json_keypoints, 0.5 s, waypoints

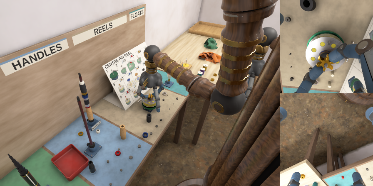R 505 7 185, 0 0 -100, 0 100 0, 195, tips 0 -110 179, 109 0 179, 0 109 179, -109 0 179. L 380 491 89, 0 0 -100, -63 78 0, 22, tips 0 19 162, 115 0 177, 0 -22 161, -116 0 177. Base. Camera -391 301 764, 74 24 -63, 31 -95 0
{"right": {"points": [505.5, 6.9, 304.9, 505.2, -100.9, 185.0, 505.2, 114.5, 184.7], "thumb": [0.0, -109.6, 178.9], "index": [109.4, 0.0, 179.0], "middle": [0.0, 109.4, 179.0], "ring": [-109.4, 0.0, 179.0]}, "left": {"points": [380.6, 490.9, 209.0, 367.2, 507.7, 89.1, 393.4, 474.9, 88.9], "thumb": [0.0, 19.5, 162.3], "index": [115.2, -0.2, 177.0], "middle": [0.0, -22.1, 161.4], "ring": [-115.5, 0.1, 177.1]}, "base": [0.0, 0.0, 0.000]}

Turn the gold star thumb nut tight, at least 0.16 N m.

{"right": {"points": [505.6, 6.8, 305.0, 505.3, -101.0, 185.0, 505.4, 114.4, 184.9]}, "left": {"points": [380.5, 492.3, 214.6, 366.6, 509.3, 94.7, 393.8, 476.0, 94.6], "thumb": [0.0, 20.4, 162.2], "index": [115.9, -0.2, 176.9], "middle": [-0.4, -23.3, 161.8], "ring": [-116.4, 0.1, 176.7]}}
